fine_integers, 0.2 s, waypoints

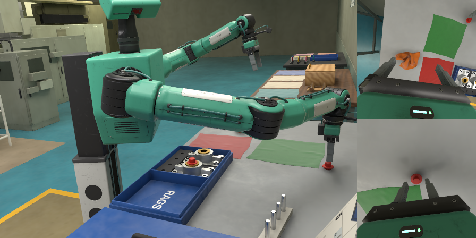R 745 -33 54, -2 1 -100, -37 -93 0, 46. L 562 404 331, 24 -9 -97, -33 -94 0, 110. Base. Camera 317 -1120 526, -9 96 -27, 99 7 -7
74471,-3300,5389,-30843,5875,308,4568,56201,40436,33080,30269,-5194,3924,11000,0,0,0

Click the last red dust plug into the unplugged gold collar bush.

74139,-2985,3258,-30847,5873,317,4568,56230,40383,33048,30281,-5200,3926,11000,62,-2,0
